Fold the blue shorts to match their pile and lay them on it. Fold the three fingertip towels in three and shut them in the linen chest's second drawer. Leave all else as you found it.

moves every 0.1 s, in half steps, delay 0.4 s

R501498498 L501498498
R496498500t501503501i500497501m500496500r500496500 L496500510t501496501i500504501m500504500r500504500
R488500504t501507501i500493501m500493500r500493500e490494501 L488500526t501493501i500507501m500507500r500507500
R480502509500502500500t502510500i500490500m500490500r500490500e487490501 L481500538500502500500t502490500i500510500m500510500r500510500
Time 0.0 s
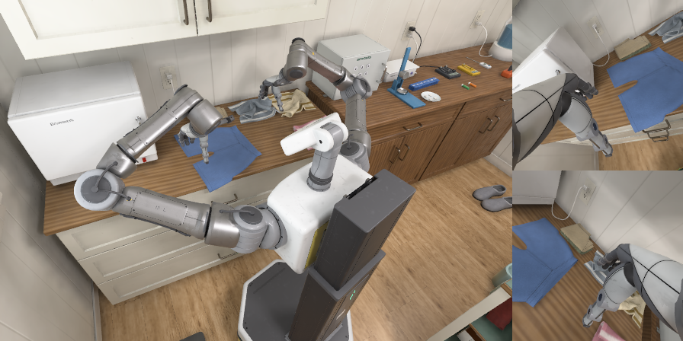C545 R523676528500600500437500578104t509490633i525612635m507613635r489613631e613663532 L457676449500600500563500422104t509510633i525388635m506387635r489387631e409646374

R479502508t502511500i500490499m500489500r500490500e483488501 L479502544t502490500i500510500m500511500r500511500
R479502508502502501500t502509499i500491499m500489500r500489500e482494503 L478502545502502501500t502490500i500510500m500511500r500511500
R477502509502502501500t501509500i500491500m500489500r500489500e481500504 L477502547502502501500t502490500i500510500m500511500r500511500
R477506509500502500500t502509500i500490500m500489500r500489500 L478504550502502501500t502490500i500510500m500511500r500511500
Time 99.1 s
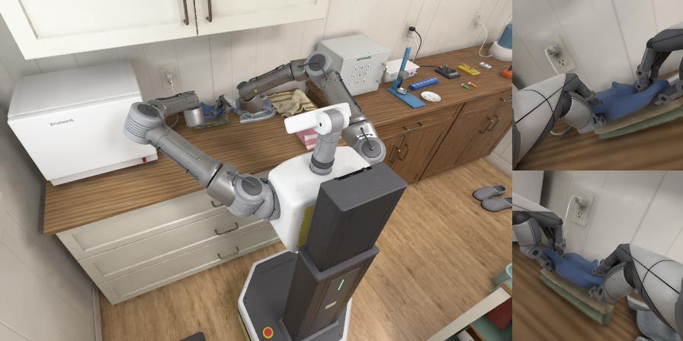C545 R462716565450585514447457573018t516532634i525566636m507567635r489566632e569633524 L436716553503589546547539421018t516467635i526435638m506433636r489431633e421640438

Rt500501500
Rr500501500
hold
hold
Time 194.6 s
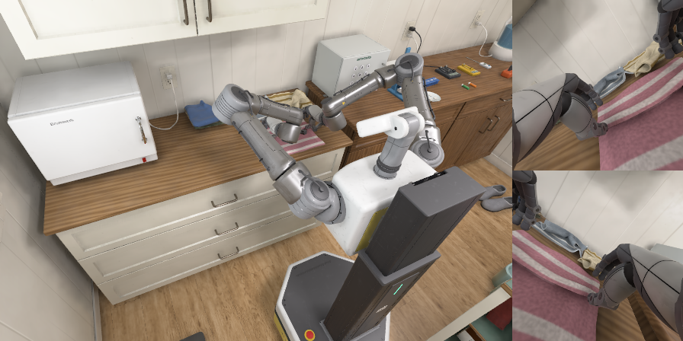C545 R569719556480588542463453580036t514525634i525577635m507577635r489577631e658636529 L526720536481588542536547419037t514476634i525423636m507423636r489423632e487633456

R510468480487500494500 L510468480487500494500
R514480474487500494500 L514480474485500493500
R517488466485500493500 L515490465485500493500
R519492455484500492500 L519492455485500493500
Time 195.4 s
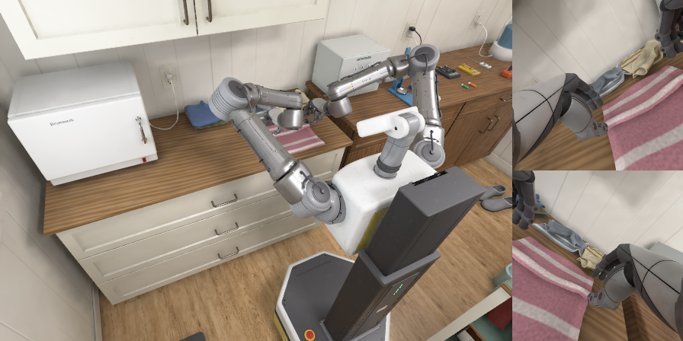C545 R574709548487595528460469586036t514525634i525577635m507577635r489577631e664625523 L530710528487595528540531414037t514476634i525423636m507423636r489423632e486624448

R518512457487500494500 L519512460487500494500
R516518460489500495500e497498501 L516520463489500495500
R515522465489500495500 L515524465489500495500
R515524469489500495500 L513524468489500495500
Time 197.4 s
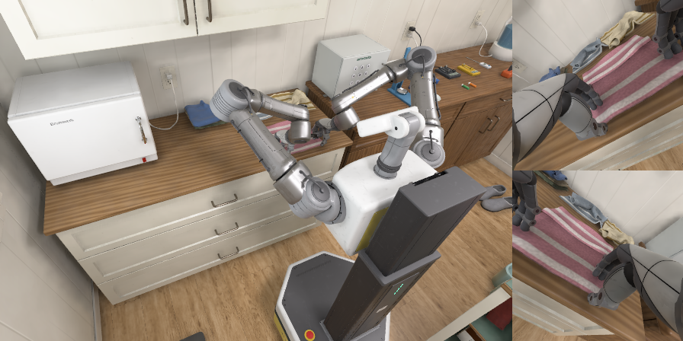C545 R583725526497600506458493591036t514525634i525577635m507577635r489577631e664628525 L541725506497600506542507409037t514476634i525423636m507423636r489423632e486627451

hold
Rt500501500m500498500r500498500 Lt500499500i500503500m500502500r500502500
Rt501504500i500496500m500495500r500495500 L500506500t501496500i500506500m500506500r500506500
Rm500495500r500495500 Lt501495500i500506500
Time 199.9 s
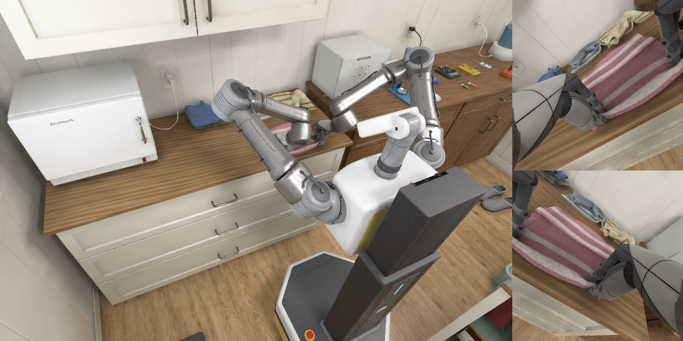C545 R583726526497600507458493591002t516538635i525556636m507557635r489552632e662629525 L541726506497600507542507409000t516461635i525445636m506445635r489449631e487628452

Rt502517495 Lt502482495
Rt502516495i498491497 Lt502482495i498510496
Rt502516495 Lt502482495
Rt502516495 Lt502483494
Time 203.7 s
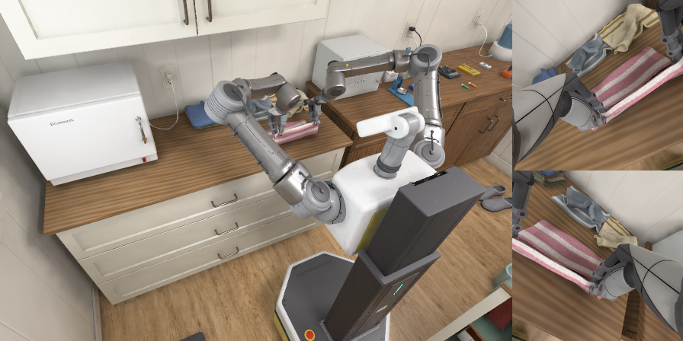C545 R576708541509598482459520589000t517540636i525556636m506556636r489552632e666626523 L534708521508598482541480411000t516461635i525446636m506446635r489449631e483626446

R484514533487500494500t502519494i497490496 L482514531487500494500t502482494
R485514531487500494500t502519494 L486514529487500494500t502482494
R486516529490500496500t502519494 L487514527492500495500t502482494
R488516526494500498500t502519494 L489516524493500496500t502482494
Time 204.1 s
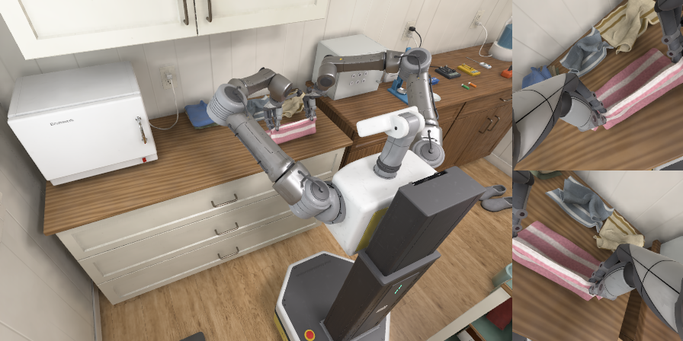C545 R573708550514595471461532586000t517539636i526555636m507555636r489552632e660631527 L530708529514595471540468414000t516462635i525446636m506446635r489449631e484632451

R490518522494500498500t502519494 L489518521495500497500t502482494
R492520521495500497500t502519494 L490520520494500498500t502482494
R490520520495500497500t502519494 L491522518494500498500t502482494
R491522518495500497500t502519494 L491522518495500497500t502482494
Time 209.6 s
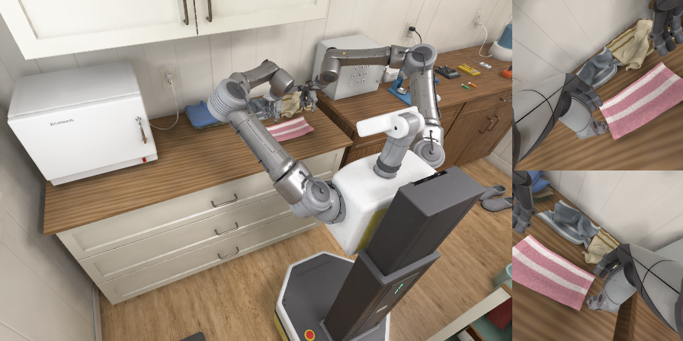C545 R570699555506599487459514590049t513518634i525583635m507583635r489583631e662625523 L528699534506599487541486410032t515474634i524425635m506425635r489424632e485625448

L506542506510500504500
L505544503510500504500t500501500
L505544503510500504500e511512519
L503544502510500504500
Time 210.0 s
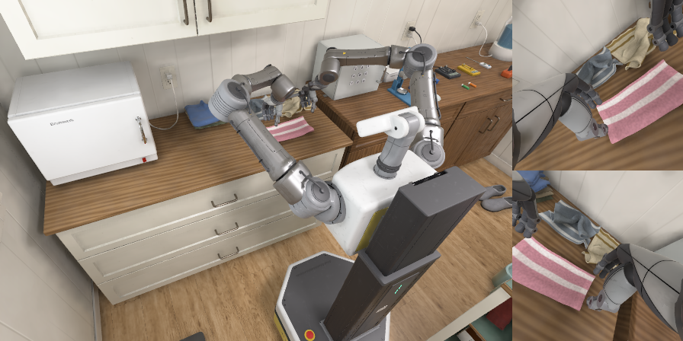C545 R570699556506599487459514590049t513518634i525583635m507583635r489583631e662625523 L528705535504600492541491409044t514479634i524419635m506419635r489419632e486626449

L502544501
L502542501
L500538500
L500530500
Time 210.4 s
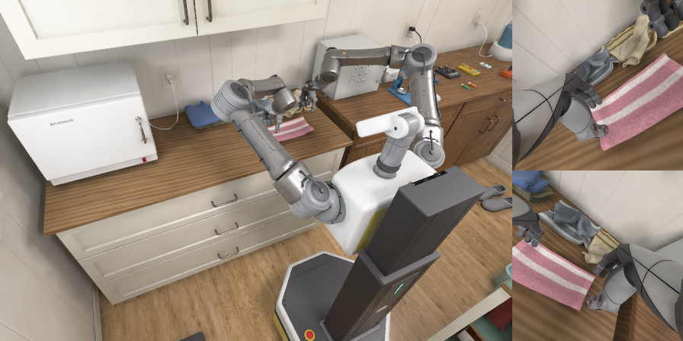C545 R570699555506599487459514590049t513518634i525583635m507583635r489583631e662625523 L529716537501600500541499409045t514480634i524419635m506418635r489418632e488629453

L501516498
hold
hold
L501506498i501499500r500499500
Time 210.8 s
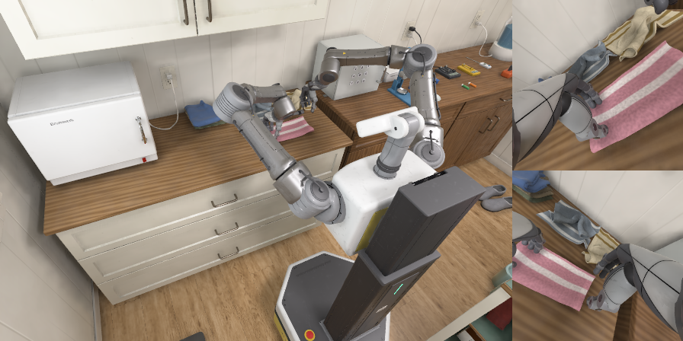C545 R570699556506599487459514590049t513518634i525583635m507583635r489583631e662625523 L529724538501600500542500409045t514480634i524419635m506419635r489418632e488632456

L499504497
L484504495
L469504492m501500501
L459504490
L455504488m500499501
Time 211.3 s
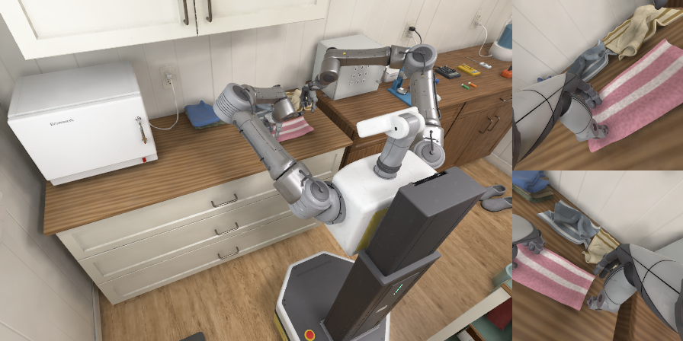C545 R570699555506599487459514590049t513518634i525583635m507583635r489583631e662625523 L529725538500600500542500409045t514480634i525419635m506419635r489418631e488633457

L451504488
L449504487499502502500
L448504486i499498501e476504475
L446504484
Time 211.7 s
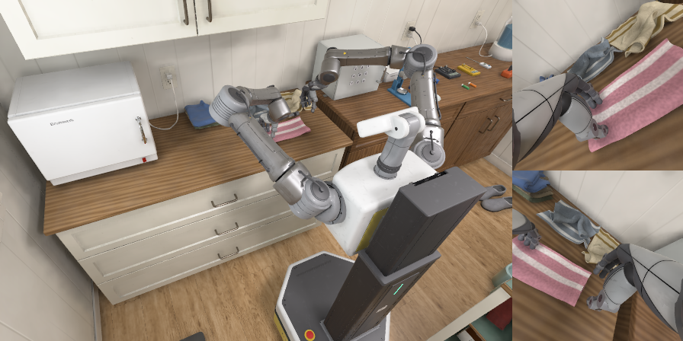C545 R570699555506599487459514590049t513518634i525583635m507583635r489583631e662625523 L523725537501600501541500409045t514480634i525419635m507419635r489418631e485634454

L444504483
L442504482m499499501
L442504482
L442504480498502499500
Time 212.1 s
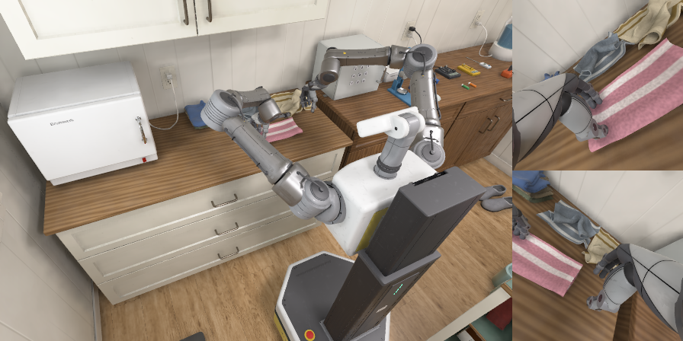C545 R570698555506599487459514590049t513518634i525583635m507583635r489583631e662625523 L511725534500600500540500409045t514480634i525418636m507419635r489418631e478634446

L440504478m500499500
L439504477i500499499
L439504477e480508468
L440504476i500500499
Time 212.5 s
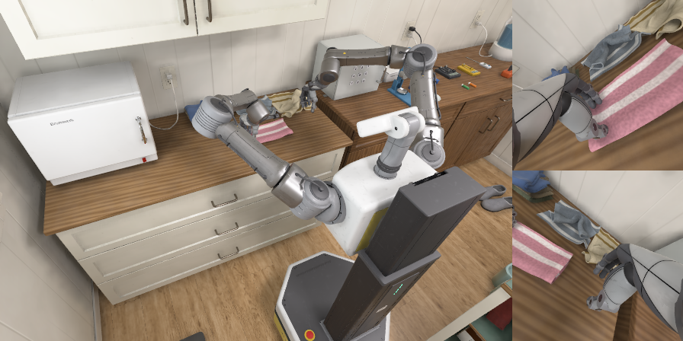C545 R570699555506599487459514590049t513518634i525583635m507583635r489583631e662625523 L501725532500600501540500408045t514479634i525418636m506419636r489418631e473635440

L442504475499500502500
L442504475
L441504474500502500500
L441504474i500500501
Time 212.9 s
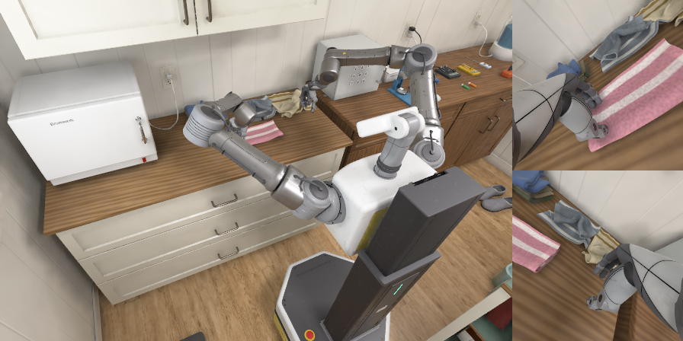C545 R570699555506599487459514590049t513518634i525583635m507583635r489583631e662625523 L487725527501600500539500408045t514479634i525418635m506419635r489418631e467637430

L443504473
L447504476
L447504476
L450504475
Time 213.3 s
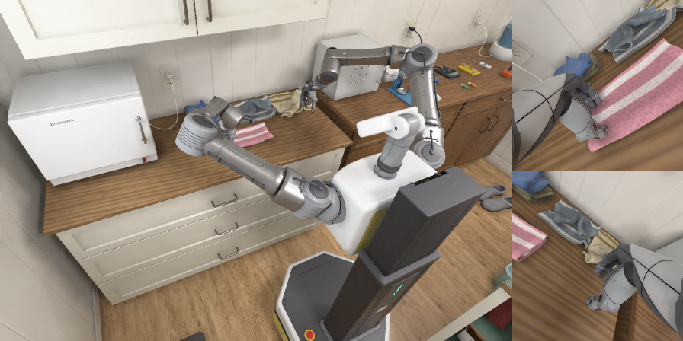C545 R570699555506599487459514590049t513518634i525583635m507583635r489583631e662625523 L475725522500600501538501408045t514479634i525418635m506419635r489418631e462640421

L451504476t500501501e492508479
L453504477
L456504476
L459504479
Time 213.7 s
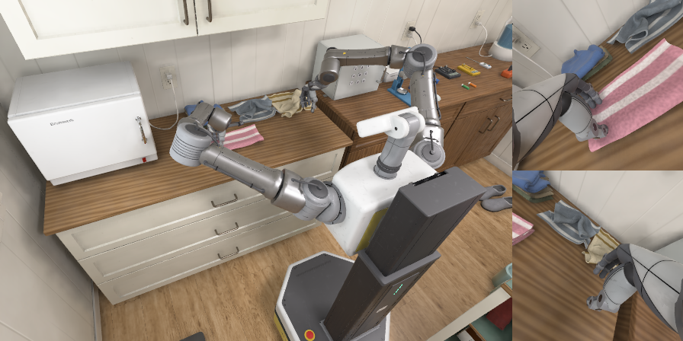C545 R570699555506599487459514590049t513518634i525583635m507583635r489583631e662625523 L464725518500600501538501408045t514479634i525419636m507418635r489418631e459642414

L461504480t500502500
L465504480
L478504486
hold
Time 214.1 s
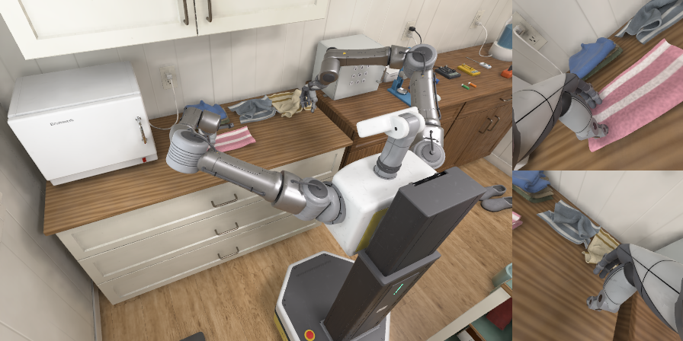C545 R570699555506599487459514590049t513518634i525583635m507583635r489583631e662625523 L454725514500600501538501408045t514479635i525419636m507419635r489418631e458644408

hold
Lt500502499
hold
Rt500503500i500499500m500499500r500498500 L499502497t500499500i500502500m500501500r500502500
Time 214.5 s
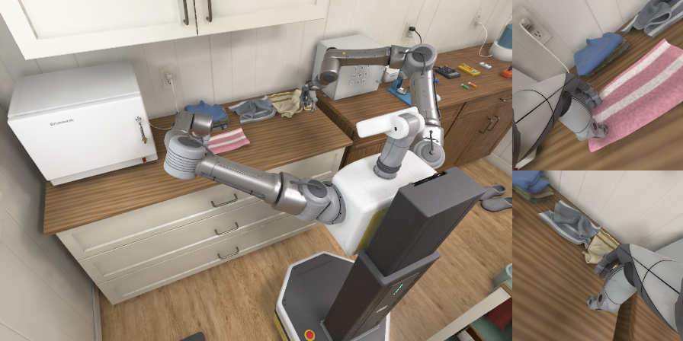C545 R570699555506599487459514590049t513518634i525583635m507583635r489583631e662625523 L450725511500600501538501408045t514480635i525419636m507419635r489418631e457645406

R496498502502500501500t501506500i500495500m500495500r500495500 L500484496t501496501i500505500m500505500r500505500
R492498505503500502500r500495500 L500464496i500506500r500505500
R488498507504500500500t501505500i500495500m500495500r500495500 L501450498t501495500m500505500r500505500
R486498510504500500500t501504500i500495500m500495500r500495500 L503448499m500501499r500505500
R484500514503500502500i500495500m500495500 L505458503500498500500t501492498i500505499m500502499r500507500
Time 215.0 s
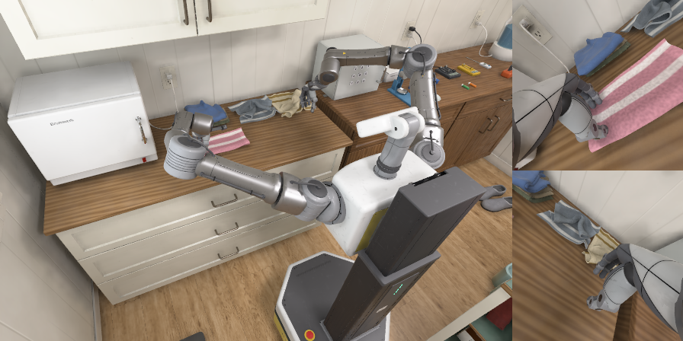C545 R570699556506599487459514590047t513519634i525583635m507582635r489582631e662625523 L450725511500600501538500408045t514480634i525419636m507419635r489419631e457645406

R482500517505500503500t500499500i501500500m499500500 L510468506500496500500t500500499i500501500m500500501r500501500
R479502522505500503500t500504499i500498499m500499499 L521472518502496501500t500497499i500502499m500501500r500498500e509482523
R473502523505500503500t500500501i500499500m500499500 L531472529502496501500t500502501i500498500
R471504527505500503500t500501500i499500500m501500500 L542474541501494503500t500501501m500501500
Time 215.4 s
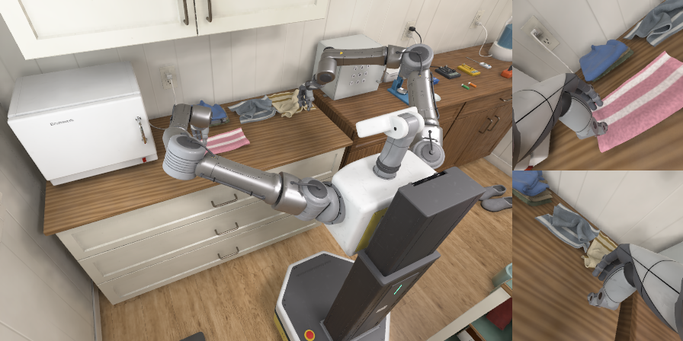C545 R566698558505599490459511590034t514526634i525576635m507576635r489575631e659625524 L449715511500600500539500408034t514474634i525425636m506424635r489425631e457643403

R469506530505500503500t500504499i500498500m500499500 L550478548501494503500
R468506532505500503500t500502500i500501500m500501500e459512505 L557480555502496501500
R466506531507500504500t500505499i500498500m500499500e459512505 L559484559502496501500
R467506529508500503500t500508498i500496499m500498499 L558486561502494501500
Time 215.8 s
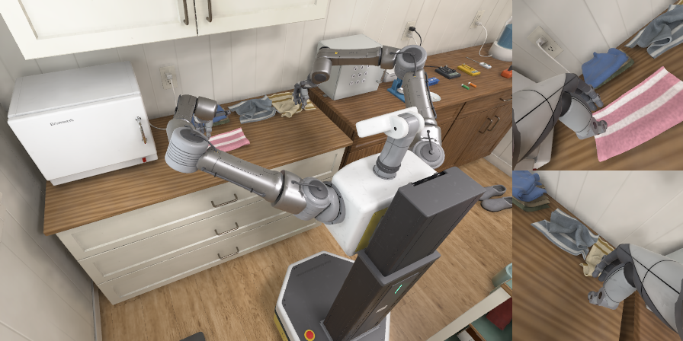C545 R560699564503600494458507591031t515527634i525574635m507574635r489574631e653628525 L455709518500600501543501409031t515473634i525426635m506425635r489425631e460638409

R473510528508500503500t500498500i500499500m500499500 L557490560502494501500
R472510525505500503500 L553494555503494502500
R473510523505500503500 L548498552503494502500e535494565
R477512521505500503500 L543500549502494501500e536498563
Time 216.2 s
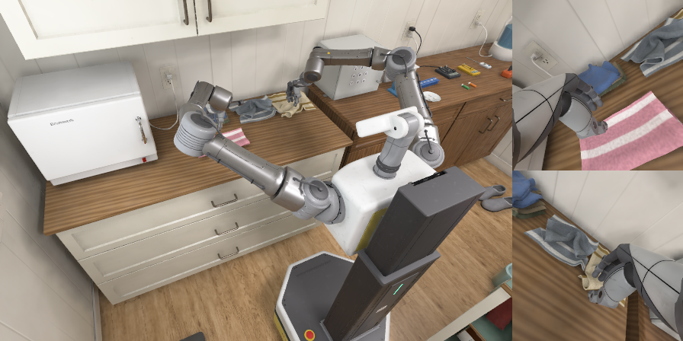C545 R553701571501600497458503591027t515531634i525573635m507574635r489574631e647629526 L466706529499600502545502411032t515473634i525426635m506425635r489425631e464635419

R478514519505500503500i500501500 L541504547502496501500e534504562
R479514518 L539508546503496502500
R480516516503500502500 L538510548503494502500
R483518515503500502500 L535514546502494501500
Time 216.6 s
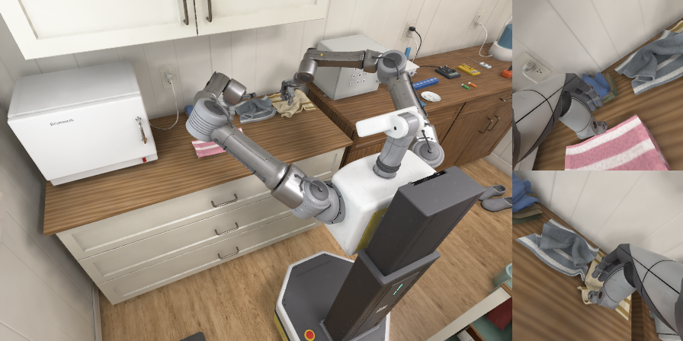C545 R546704577500600501458499591028t515528634i525572635m507573635r489574631e640633527 L477705542498600503550504413032t515473634i525426635m506425635r489425631e470633433

R484518514503500502500 L534516543502496501500
R485518512505500503500 L531516541502496501500
R486518510 L530516538503496502500
R487516509503500502500 L528516537503496502500
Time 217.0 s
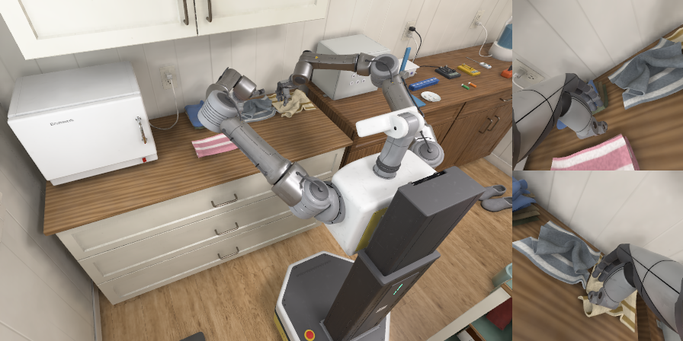C545 R541708582499600503458497591029t515528634i525573635m507573635r489574631e633639528 L486708554497600504553505416032t515473634i525426635m506425635r489425631e480634448

R490514508 L525516532502496501500
R495508504 L514510519
R500502500
hold
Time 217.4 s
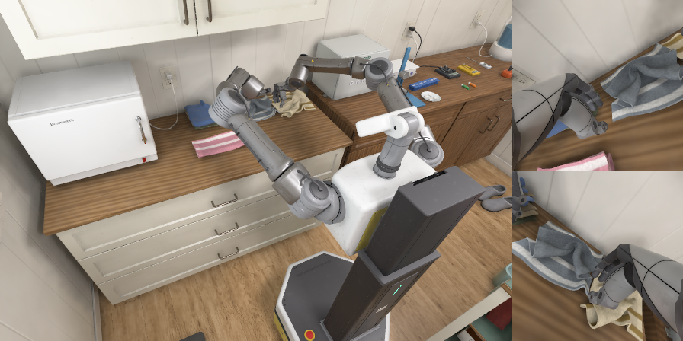C545 R537712584497600505458494591029t515528634i525573635m507573635r489574631e630641528 L491712562496600505556506417032t515473634i525426635m506425635r489425631e485637456

hold
hold
hold
L503500499
